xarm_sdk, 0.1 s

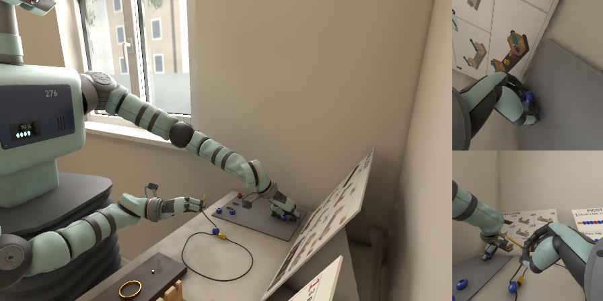R 441 135 896, 70 58 -41, 70 -46 54, 0, tips 14 34 90, 16 44 92, 5 38 53. L 666 285 807, 6 42 -90, -99 15 1, 14, tips 14 -21 90, 14 -58 91, 5 -37 62. Base. Camera 658 -462 1242, -24 93 -27, 97 24 0
right.set_servo_cartesian([441.2, 134.5, 895.6, 126.8, -47.1, 101.0])
right.set_gripper_position(0)
right.move_thumb(14.5, 33.5, 90.4)
right.move_index(16.5, 44.1, 91.9)
right.move_middle(5.5, 37.6, 53.2)
left.set_servo_cartesian([666.1, 285.4, 806.6, 179.6, 25.2, -98.9])
left.set_gripper_position(148)
left.move_thumb(14.1, -20.9, 90.4)
left.move_index(14.3, -58.2, 91.3)
left.move_middle(5.2, -36.9, 61.9)
base.move(0.0, 0.0, 0.0)

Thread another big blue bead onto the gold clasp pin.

right.set_servo_cartesian([441.1, 134.5, 895.6, 126.9, -47.1, 100.9])
right.move_thumb(15.9, 43.3, 85.0)
right.move_index(17.3, 34.2, 85.5)
right.move_middle(5.5, 37.7, 53.2)
left.set_gripper_position(99)
left.move_thumb(14.1, -24.9, 90.4)
left.move_index(14.3, -54.7, 91.3)
left.move_middle(5.2, -36.9, 62.0)
base.move(0.0, 0.1, 0.0)
